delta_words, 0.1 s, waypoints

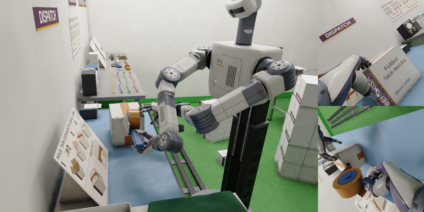R -80 511 898, -77 -17 62, 3 95 30, 16, tips 18 31 125, 20 65 126, 3 60 125, -12 54 120, -27 58 109. L -56 554 1180, -68 72 11, 71 69 -12, 84, tips 15 3 124, 21 -96 125, 4 -96 125, -12 -97 122, -27 -96 107. Base. Camera 702, 1 38 92, 100 -3 0

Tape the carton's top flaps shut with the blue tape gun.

R left 3 away 2 ccw 1 close 15t493530487i500480493m501493498r500499499l500500500 L left 1 down 9 cw 1 tipright 2 close 15t499501500i501507501m500511500r500501499l500499499 B500500500
